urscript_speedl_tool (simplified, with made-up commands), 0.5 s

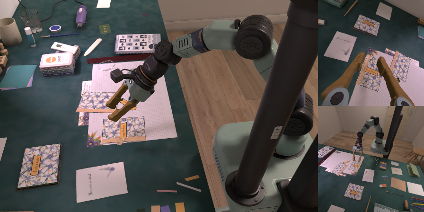R -130 558 560, -67 73 -14, -24 -4 97, 33. Camera 695, -1 70 72, 100 1 0

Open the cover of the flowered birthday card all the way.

speedl(in_tool([-0.061, -0.004, 0.065, 0.00, 0.00, 0.00]), a=5)
rq_move(171)
